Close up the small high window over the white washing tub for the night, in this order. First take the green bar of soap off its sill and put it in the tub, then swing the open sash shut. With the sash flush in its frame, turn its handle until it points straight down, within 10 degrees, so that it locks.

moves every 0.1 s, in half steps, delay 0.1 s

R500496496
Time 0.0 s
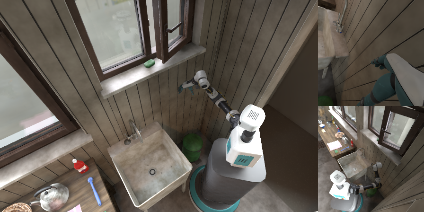C550 R540781515500600500402500521096t515488623i521606624m504606625r487607622l472604602e609798512

R493486492502496504500
R481470485507488512500
R468452476511480519500
R458440469516476525500
R452428463518474529500
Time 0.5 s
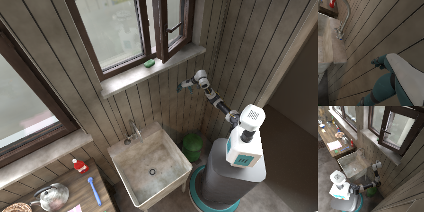C550 R535774512490599505401489511096t515488623i521606624m504606625r487607622l472604602e603799510

R447418459522470533500
R445412457526470532500
R443408456526472530500
R443408454528476528500
R445406453528478526500
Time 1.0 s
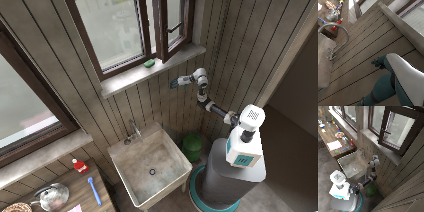C550 R520752503460590518409463481096t515488623i521606624m504606625r487607622l472604602e578795498

R447404453529482522500
R449404455529486516500
R445402459531490512500
R444402464531494508500
R444404468530500504500
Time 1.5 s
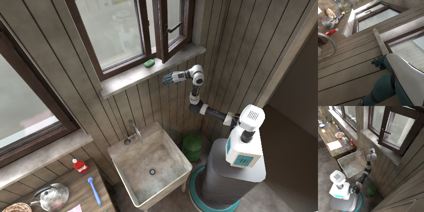C550 R504727493444576533419458458096t515488623i521606624m504606625r487607622l472604602e557778476

R444410476532504500500
R447420483532508498500
R449430489532510496500
R454442495530512496500
R458450499528512496500
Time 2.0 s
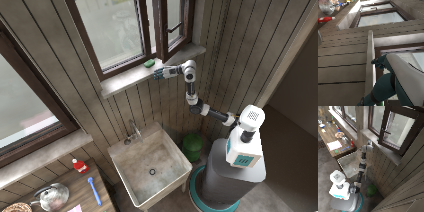C550 R490706489448565555416473453096t515488623i521606624m504606625r487607622l472604602e552754456

R462460502528510498500
R466468504526508498500
R470474504524508496500
R474476504522506497500
R478480503520504499500
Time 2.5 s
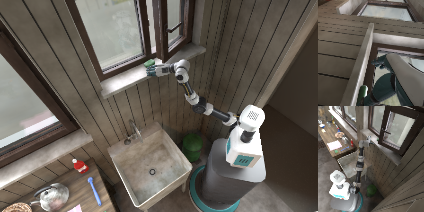C550 R480697490455552573412487455096t515488623i521606624m504606625r487607622l472604602e555741447

R482484503518504499500
R488490501514504499500
hold
hold
hold
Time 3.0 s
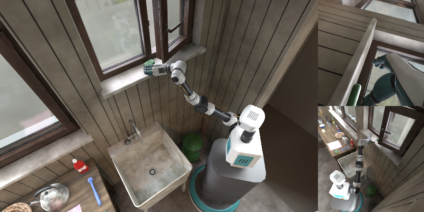C550 R477695492458544580410493456096t515488623i521606624m504606625r487607622l472604602e557736445

hold
hold
R504494494
hold
R506494494
hold
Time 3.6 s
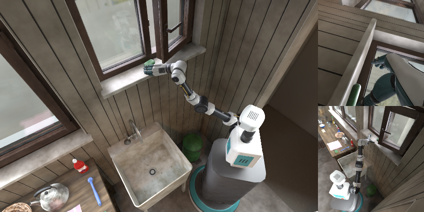C550 R477694491458544579410493456096t515488623i521606624m504606625r487607622l472604602e557736445

hold
R502496496
R502492496
R504480496e504482502
R506466496e506468502
R506458496e504462502
